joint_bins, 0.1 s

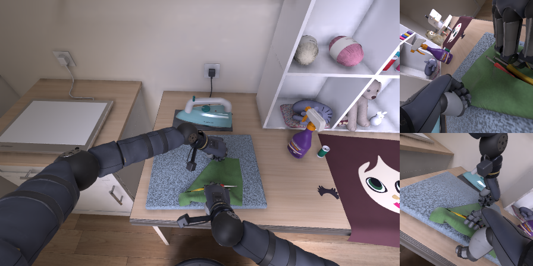R joints 6 24 -62 119 159 77 -111, 363 -28 789, 10 10 -99, 99 0 10, 54, tips 15 12 124, 21 81 125, 4 81 125, -13 81 122, -28 83 109. L joints 56 14 -83 69 76 -40 -49, 547 -63 784, 24 -1 -97, 4 100 0, 0, tips 16 -47 121, 21 -56 125, 4 -55 124, -13 -52 122, -28 -54 109. Torso joints 741. Base. Head 0 50. Camera 127 0 1448, 64 0 -77, 0 -100 0

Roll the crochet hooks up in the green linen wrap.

128 128 128 128 128 127 128 143 128 128 128 128 128 128 128 128 128 128 128 128 128 128 128 128 128 128 128 128 128 128 0 128 128 128 128 128 128 128 128 128 128 128 128 128 128 128 128 128 128 128 128 128
